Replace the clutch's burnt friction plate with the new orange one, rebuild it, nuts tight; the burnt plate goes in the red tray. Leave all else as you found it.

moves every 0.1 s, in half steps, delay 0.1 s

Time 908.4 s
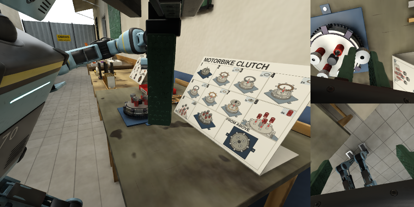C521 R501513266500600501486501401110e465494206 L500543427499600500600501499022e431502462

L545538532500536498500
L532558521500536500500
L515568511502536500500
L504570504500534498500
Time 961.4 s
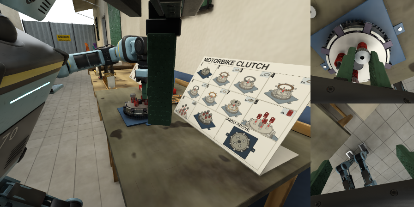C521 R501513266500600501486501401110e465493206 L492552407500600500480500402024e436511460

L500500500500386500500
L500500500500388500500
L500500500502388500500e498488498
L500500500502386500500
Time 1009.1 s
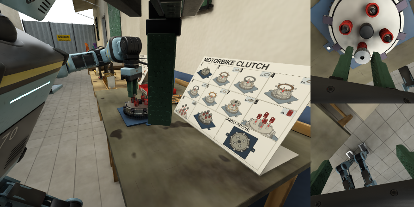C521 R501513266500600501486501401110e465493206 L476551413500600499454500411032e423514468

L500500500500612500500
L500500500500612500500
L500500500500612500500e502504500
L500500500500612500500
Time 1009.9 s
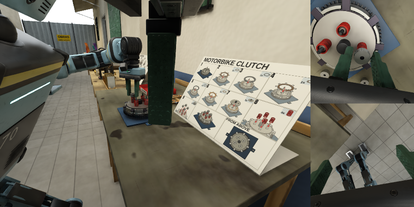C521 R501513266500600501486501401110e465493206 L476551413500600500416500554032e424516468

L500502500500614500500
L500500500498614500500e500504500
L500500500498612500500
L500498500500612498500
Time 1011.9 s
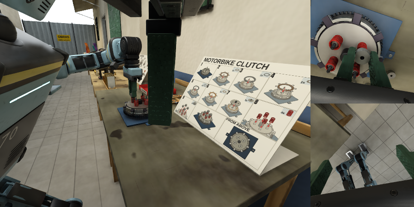C521 R501513266500600501486501401110e465493206 L476551413500600500442500582024e424517468

L500500500502388500500
L500500500502388500500
L500500500500388500500e498490500
L500500500500388502500
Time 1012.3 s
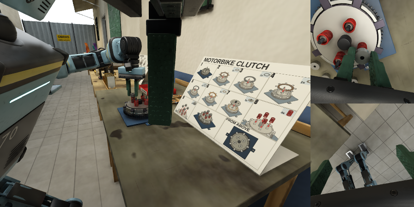C521 R501513266500600501486501401110e465493206 L476551413500600500401500512024e424516468

L500500500500388502500
L500500500500386500500
L500500500502386500500e496490502
Re504504502 L500500500500388502500
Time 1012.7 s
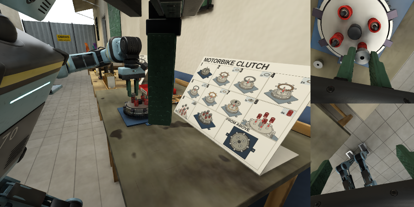C521 R501513266500600501486501401110e465493206 L476551413501600500425500434024e423514468

L500500500500388502500
L500500500502386500500
L498500500500386500500e498490500
L498500500500386500500
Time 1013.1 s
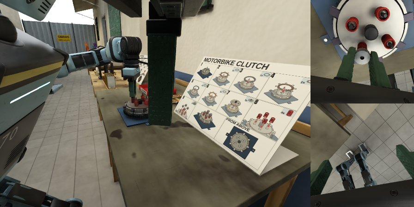C521 R501513266500600501486501401110e465494206 L476551413500600500499500400024e423513468

L500500500502388500500
L500500500500388500500
Re500500500 L500500500502388500500e498490500
L500500500502388502500
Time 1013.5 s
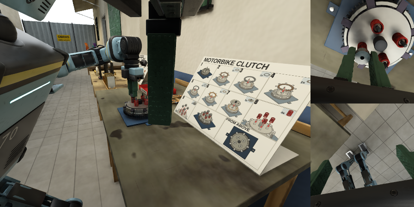C521 R501513266500600501486501401110e465494206 L476551413500600500573500432024e423512468

L500500500500386500500
L500500500500386500500e496492500
L500500500500396502500
L500500500500434500500
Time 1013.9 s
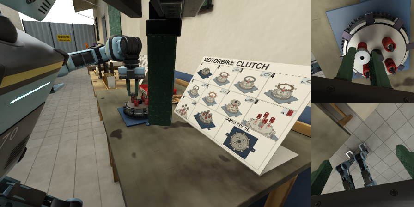C521 R501513266500600501486501401110e465494206 L476551413500600500600500508024e422510468

hold
L500500500500496502500
hold
hold
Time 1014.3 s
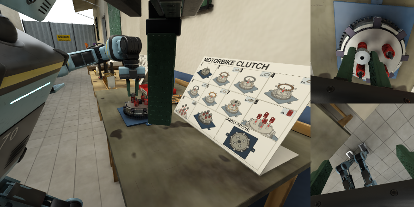C521 R501513266500600501486501401110e465494206 L476551413500600500596500528024e422510468

L500500500500500500510
L500500500500500500508
hold
hold
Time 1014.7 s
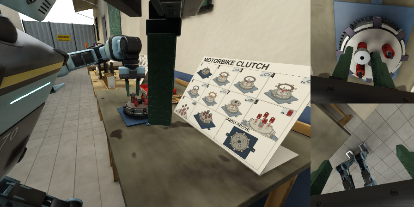C521 R501513266500600501486501401110e465494206 L476551413500600500596500528032e422510468

L500500500500508502500
L500500500500546500500
L500500500500588500500
L500500500500608500500e502504500
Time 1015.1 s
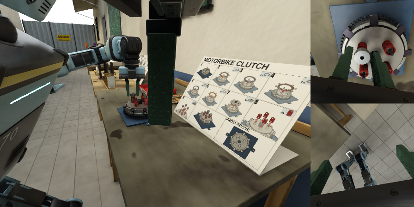C521 R501513266500600501486501401110e465494206 L476551413500600500600500505032e422510468

L500500500500614500500
L500500500498612500500
L500502500498612500500e502506500
L500502500500614500500
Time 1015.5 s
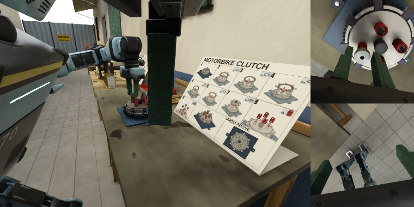C521 R501513266500600501486501401110e465494206 L476551413500600500571500429032e423512468

L500500500500612500500
L500500500500612500500e502502500
L500500500498612500500
L500498500498612500500
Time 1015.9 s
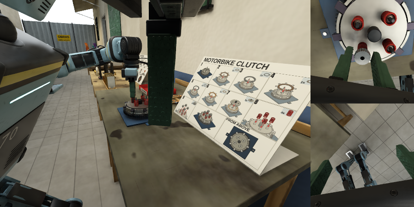C521 R501513266500600501486501401110e465494206 L476551414500600500495500400032e423513468

L500500500500612500500
L500500500500614500500e502504500
L500500500500614500500
L500500500500612500500
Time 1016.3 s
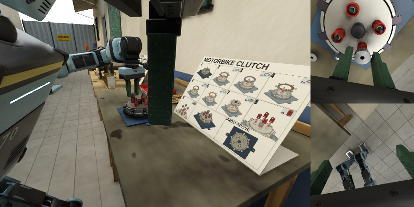C521 R501513266500600501486501401110e465494206 L476551413500600500422500437032e423514468

L500500498500612500500e502504500
L500500500498614500500
L500500500498612500500
L500502500500612500500e498502502
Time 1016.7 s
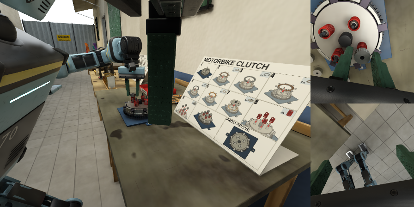C521 R501513266500600501486501401110e465493206 L476551413500600500401500516032e424515468

L500500500500614500500
L500498500500612500500
L500500500498604500500
L500500500498566500500
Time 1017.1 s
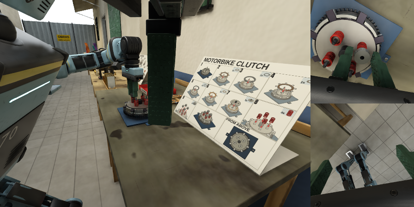C521 R501513266500600501486501401110e465493206 L476551413500600500445500584032e424516468

L500500500500524500500
hold
L500500500500500500478
hold
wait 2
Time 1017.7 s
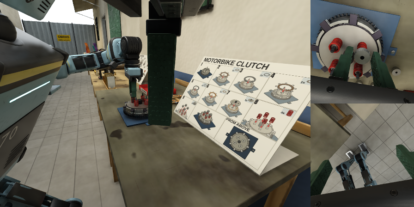C521 R501513266500600501486501401110e465493206 L476551413500600500463500593032e424517468

hold
hold
L500500500500492500500
L500500500500454500500e496494502
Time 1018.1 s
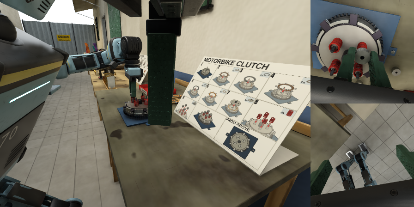C521 R501513266500600501486501401110e465493206 L476551413500600500463500593024e424517468

L500500500502412500500
L500500500502392500500
L500500500502388500500e496490502
L500500500502388500500
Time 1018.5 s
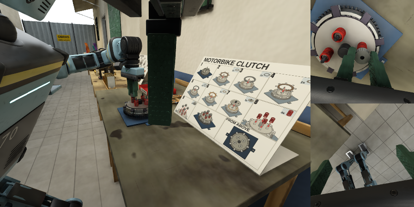C521 R501513266500600501486501401110e465494206 L476551413500600500420500560024e424516468

L500500500502386500500
L500500500502386500500
L500500500500386500500e498492500
L500500500500388500500
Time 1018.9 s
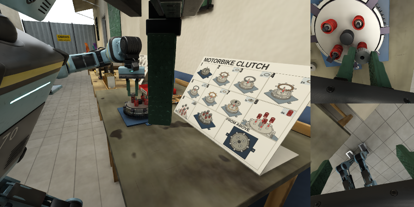C521 R501513266500600501486501401110e465494206 L476551413500600500402500481024e424515468

L500500500500388500500
L500500500500388500500e498492500
L500500500500386500500
L500500500500386502500
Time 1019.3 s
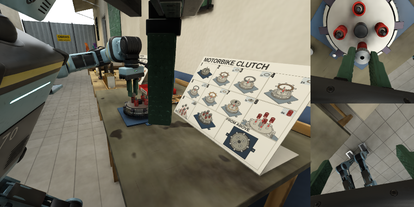C521 R501513266500600501486501401110e465494206 L476551413500600500448500414024e423513468

L500500500502386502500e502492500
L500500500502388500500
L500500500502388500500
L500500500502388500500e500494500
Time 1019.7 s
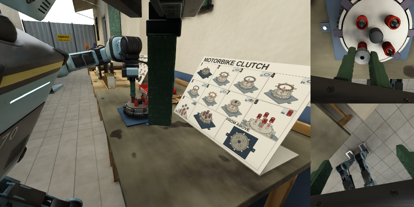C521 R501513266500600501486501401110e465494206 L476551413500600500530500404024e423512468

L500500500502388500500
L500500500502388500500e498490498
L500500500500386500500
L500500500500388500500
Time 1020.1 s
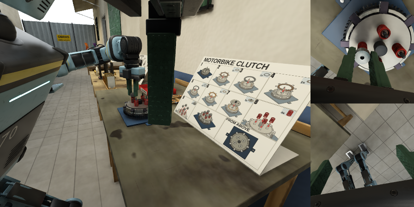C521 R501513266500600501486501401110e465493206 L476551413500600500591500458024e423511468

L500498500500394500500e496492500
L500494500500434500500
L500490500500476500500
L500492500
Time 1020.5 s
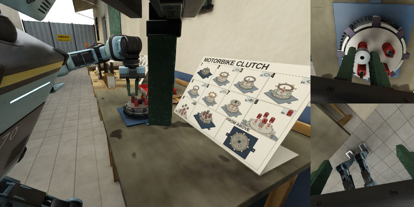C521 R501513266500600501486501401110e465494206 L476551413500600500597500526024e422509468

hold
hold
L500490500
L500480502500502500500
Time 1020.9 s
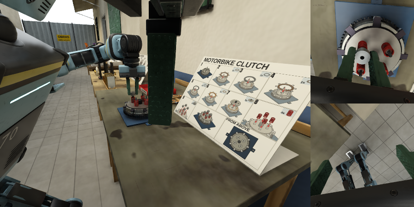C521 R501513266500600501486501401110e465494206 L476550413500600500596500528024e422509468

L499472508500514500500
L496470519500528500500
L492478539500536500500
L488490561500536500500
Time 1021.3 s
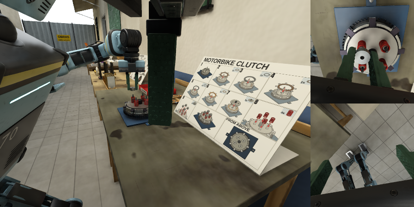C521 R501513266500600501486501401110e465494206 L475544416500600500599500514024e421507468

L485498576500536500500
L486500580500536500500
L486500580500536500500
L486506580500536500500e447510513
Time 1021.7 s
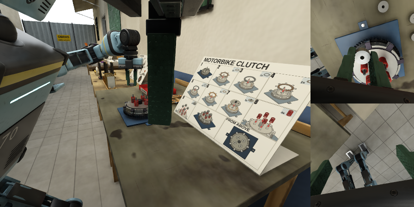C521 R501513266500600501486501401110e465494206 L472543432500600500599500487024e411510472

L487524572500534500500e449508511
L488544560500534500500e457518510
L492564537502536500500e469522507
L498576516502536500500
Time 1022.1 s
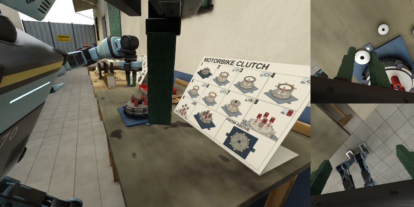C521 R500513266501600501486501401110e465494206 L469550447500600499592500462024e400513475

L500578504500536500500
L500574500500536500500
L498562500500534498500
L498550500500530498500
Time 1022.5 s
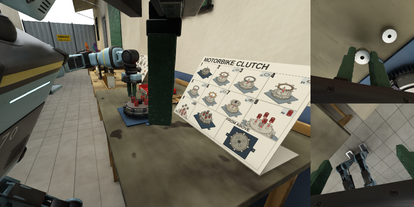C521 R501513266500600501486501401110e465494206 L469566448499600500579501438024e397518475

L500534500500516500500
L500522498500506500500
hold
L500502500
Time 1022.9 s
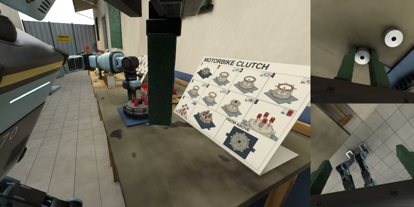C521 R501513266500600501486501401110e465494206 L469573448500600500571500430024e396520475

hold
hold
L500502500500498500510
hold
hold
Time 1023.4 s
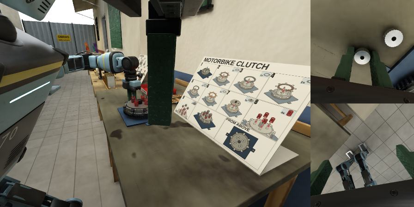C521 R501513266500600501486501401110e465494206 L469573448500600500572500430033e396520475

hold
L500490500
L500472500500498500500
L500448500500494500500
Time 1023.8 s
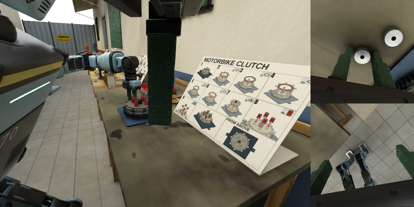C521 R501513266500600501486501401110e465494206 L469572448500600500572500431034e396520475

L500430500500488500497
L504416496500484500500e514476499
Re496496498 L509410487500482502500e526472495
L519422470500482502500e543472492
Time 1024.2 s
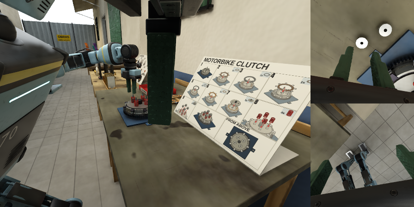C521 R501513266501600501486501401110e465493206 L469555447501600500578500438031e397516475

L533450444500482500500
L545472425500482500500
L550490419500482500500
L548500421500482500500
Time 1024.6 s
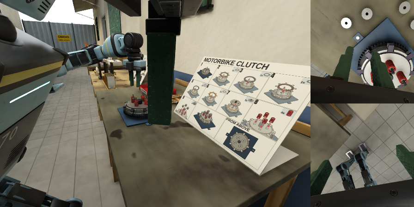C521 R501513266501600501486501401110e465493206 L477546434500600500586500449031e410511473

L541502430500482500500
L532502442500482500500e552484475
L524504459500482500500e538490480
L516504476500486500500e523496488
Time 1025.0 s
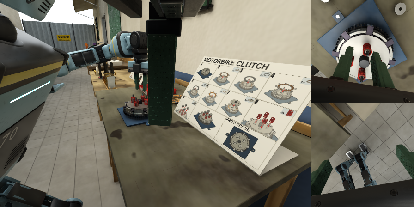C521 R501513266500600500486501401110e465493206 L485546420500600500592501461031e425509467

Re504504502
hold
L500500500
hold
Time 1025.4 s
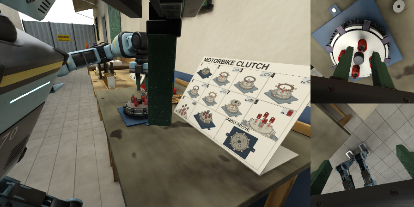C521 R501513266500600501486501401110e465494206 L487547419500600500594501466031e428508465

L500512498
L498534500
L498546500
L498542500
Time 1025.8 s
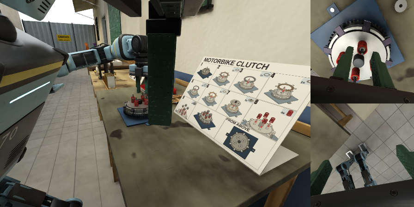C521 R501513266500600501486501401110e465494206 L487551418500600500594501465031e427510466

L500528500
L500514500
hold
hold
